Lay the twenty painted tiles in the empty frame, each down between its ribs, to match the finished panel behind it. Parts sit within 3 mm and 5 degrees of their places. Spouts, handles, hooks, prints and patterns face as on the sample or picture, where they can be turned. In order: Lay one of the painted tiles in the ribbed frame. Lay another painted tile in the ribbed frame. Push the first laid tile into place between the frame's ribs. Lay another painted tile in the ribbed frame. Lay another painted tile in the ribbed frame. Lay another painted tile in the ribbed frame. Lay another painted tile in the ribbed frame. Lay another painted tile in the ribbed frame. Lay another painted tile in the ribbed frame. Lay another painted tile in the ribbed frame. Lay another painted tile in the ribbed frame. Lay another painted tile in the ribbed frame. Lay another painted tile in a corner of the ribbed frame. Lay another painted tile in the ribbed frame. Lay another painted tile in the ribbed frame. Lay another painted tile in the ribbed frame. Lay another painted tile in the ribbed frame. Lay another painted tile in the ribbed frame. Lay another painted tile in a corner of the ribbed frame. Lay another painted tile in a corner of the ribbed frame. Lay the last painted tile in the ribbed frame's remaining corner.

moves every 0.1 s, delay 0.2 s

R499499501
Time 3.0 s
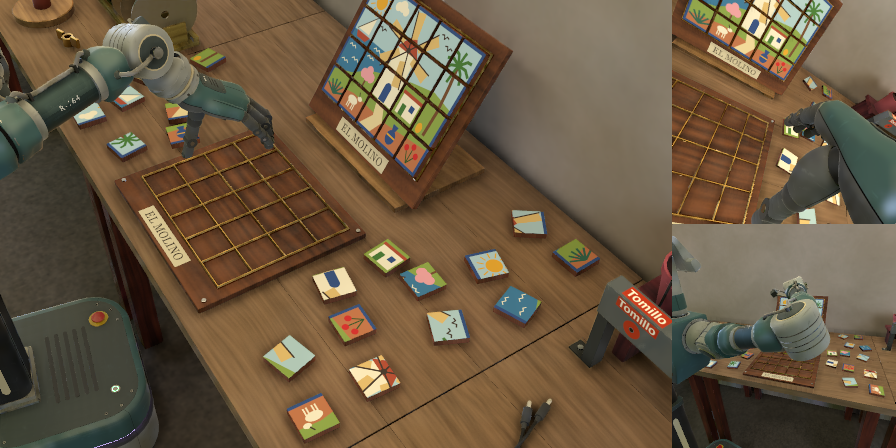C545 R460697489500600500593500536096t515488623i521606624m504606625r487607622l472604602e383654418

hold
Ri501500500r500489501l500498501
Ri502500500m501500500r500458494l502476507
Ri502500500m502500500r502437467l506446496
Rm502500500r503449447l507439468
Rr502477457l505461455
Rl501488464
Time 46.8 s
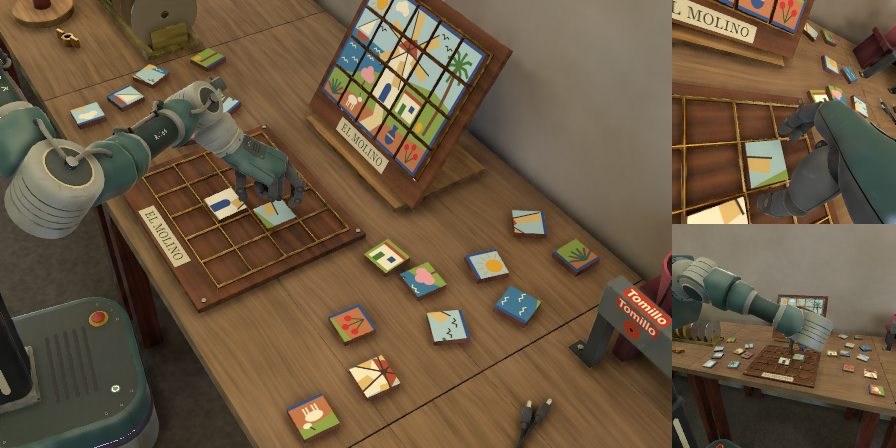C545 R472742507500600500600500494071t515503625i524590626m506590625r490540566l478539560e414670435

R478500504
R463500506e495498495
R455501507
R458503507
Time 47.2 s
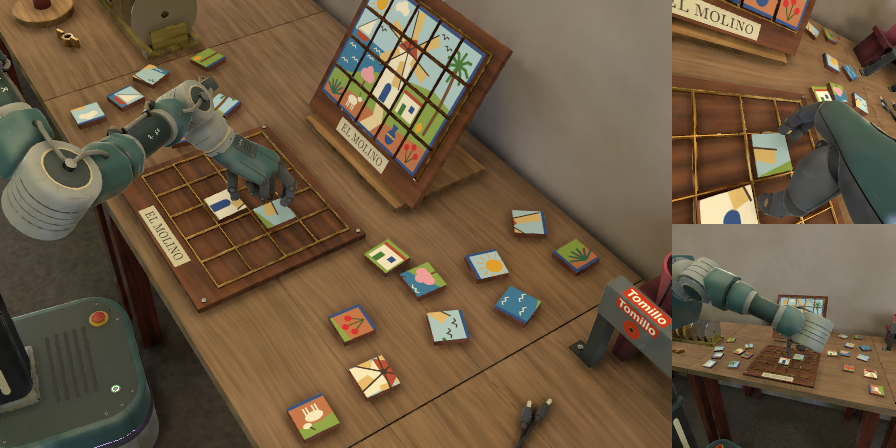C545 R465742508501600500600499494071t515503625i524590626m506590625r490540566l478539560e412670434

R470504506
R485502504
hold
hold
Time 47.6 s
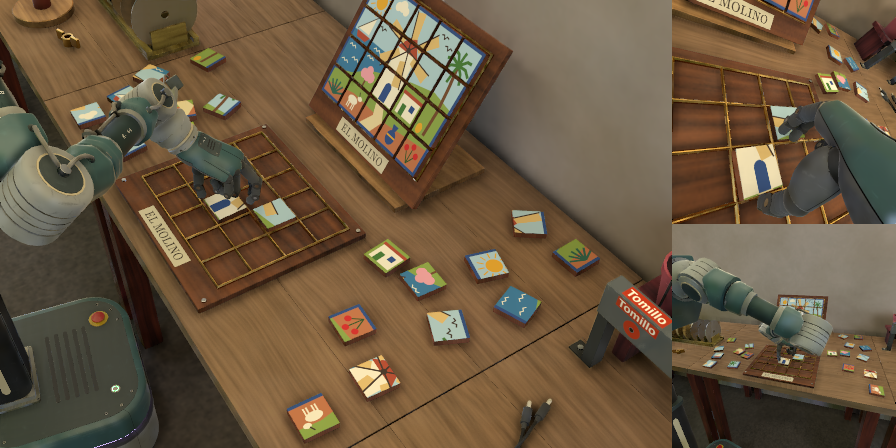C545 R453743510501600500600499494071t515503625i524590626m506590625r490540566l478539560e410672434

hold
R482501513500500504500
R466503526500500507500
R455505534500500509500
R458506532500500508500e503525521
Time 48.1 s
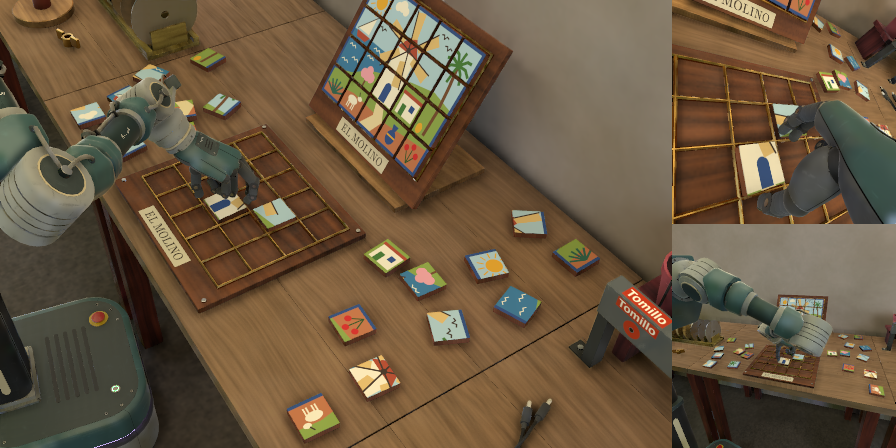C545 R449744513497600500600503494071t515503625i524590626m506590625r490540566l478539560e411675436

R473509521500500506500e502516515
R489511508
R500508498
R502503495
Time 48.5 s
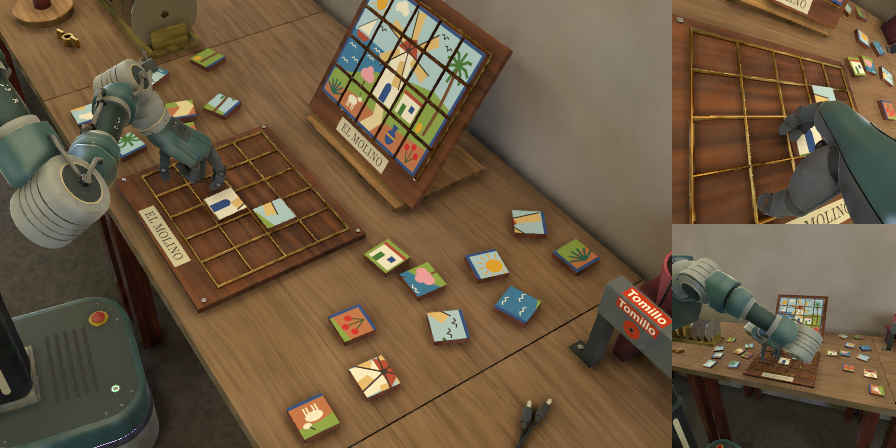C545 R435747524488599500599512493071t515503625i524590626m506590625r490540566l478539560e411683443

R503500495
R503500495
hold
R500498500
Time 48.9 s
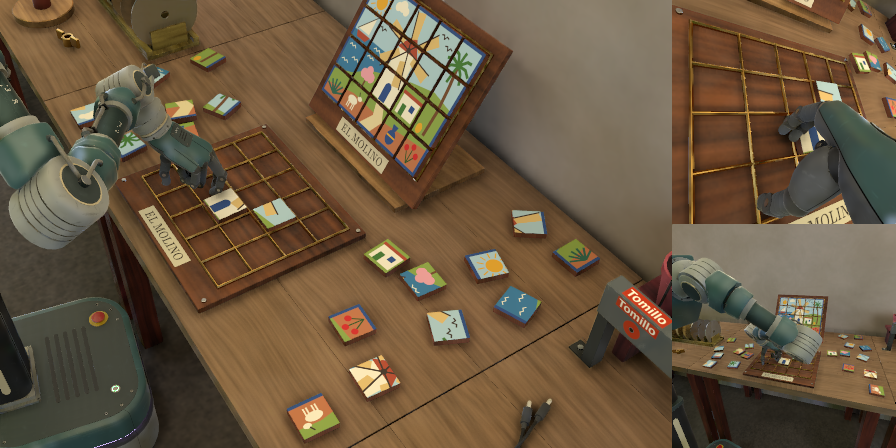C545 R436748522488599500599512493071t515503625i524590626m506590625r490540566l478539560e411682441

R498494501
R500489500500500499500m500501500
R513488491500500496500
R529490479500500493500
